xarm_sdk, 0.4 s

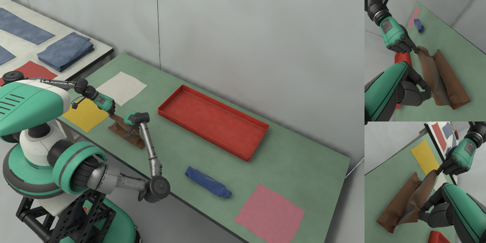R 442 -86 138, 35 0 -94, -4 100 -1, 0, tips 15 39 125, 16 52 126, 6 45 62, -10 43 56, -22 42 51. L 437 87 142, 34 -1 -94, -5 100 -3, 0, tips 12 -39 125, 17 -51 125, 6 -45 62, -10 -43 56, -22 -42 51. Base. Camera -198 -805 1274, 55 36 -76, 58 -82 3
right.set_servo_cartesian([441.9, -85.9, 138.4, -179.4, 20.7, -177.7])
right.set_gripper_position(0)
right.move_thumb(14.6, 39.3, 124.9)
right.move_index(16.4, 52.3, 125.9)
right.move_middle(6.4, 45.1, 62.5)
right.move_ring(-9.7, 43.4, 55.6)
right.move_little(-21.7, 41.8, 50.7)
left.set_servo_cartesian([437.5, 86.8, 141.7, -178.2, 20.0, -176.3])
left.set_gripper_position(0)
left.move_thumb(12.3, -38.9, 125.0)
left.move_index(16.7, -50.7, 125.4)
left.move_middle(6.4, -44.9, 62.3)
left.move_ring(-10.5, -42.6, 55.7)
left.move_little(-22.1, -41.9, 50.7)
base.move(0.0, 0.0, 0.0)

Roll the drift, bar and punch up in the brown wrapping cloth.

right.set_servo_cartesian([396.6, -85.6, 110.2, -179.0, 23.4, -177.0])
right.set_gripper_position(5)
right.move_thumb(16.6, 60.3, 116.9)
right.move_index(20.5, 31.2, 116.8)
right.move_middle(6.4, 45.1, 62.4)
right.move_ring(-9.8, 43.7, 55.4)
right.move_little(-21.2, 41.3, 51.4)
left.set_servo_cartesian([390.4, 87.6, 112.4, -178.2, 23.0, -176.3])
left.move_thumb(16.3, -60.9, 117.0)
left.move_index(20.7, -28.7, 115.4)
left.move_middle(6.4, -44.9, 62.2)
left.move_ring(-10.7, -42.8, 55.3)
left.move_little(-21.6, -41.8, 50.7)
base.move(-0.1, -0.2, 0.0)
